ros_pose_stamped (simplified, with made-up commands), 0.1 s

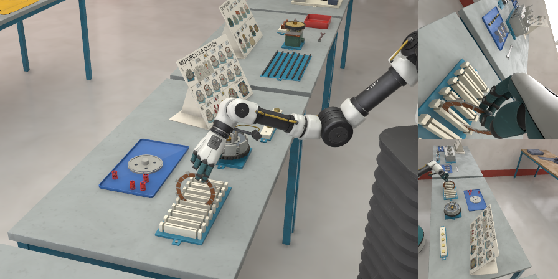R 635 -240 133, 34 -18 -92, 46 89 0, 0, tips 15 40 123, 23 54 125, 6 54 125, -9 40 59, -21 39 54. Base. Camera 890 1239 1054, -16 -87 -47, -98 18 1
pose: {position: {x: 0.6349, y: -0.2404, z: 0.1331}, orientation: {x: 0.234, y: 0.953, z: -0.048, w: 0.188}}
gripper: {position: 0.0000}
thumb: {thumb_x: 0.0151, thumb_y: 0.0400, thumb_z: 0.1235}
index: {index_x: 0.0234, index_y: 0.0538, index_z: 0.1248}
middle: {middle_x: 0.0056, middle_y: 0.0536, middle_z: 0.1248}
ring: {ring_x: -0.0095, ring_y: 0.0403, ring_z: 0.0593}
little: {little_x: -0.0205, little_y: 0.0390, little_z: 0.0539}
base: {forward: 0.0000, left: 0.0000, turn_left: 0.000}

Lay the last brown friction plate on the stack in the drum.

pose: {position: {x: 0.6352, y: -0.2404, z: 0.1472}, orientation: {x: 0.234, y: 0.953, z: -0.049, w: 0.188}}
gripper: {position: 0.0002}
thumb: {thumb_x: 0.0172, thumb_y: 0.0551, thumb_z: 0.1175}
index: {index_x: 0.0220, index_y: 0.0470, index_z: 0.1221}
middle: {middle_x: 0.0052, middle_y: 0.0458, middle_z: 0.1212}
ring: {ring_x: -0.0096, ring_y: 0.0404, ring_z: 0.0577}
little: {little_x: -0.0205, little_y: 0.0390, little_z: 0.0528}
base: {forward: 0.0000, left: 0.0002, turn_left: 0.000}
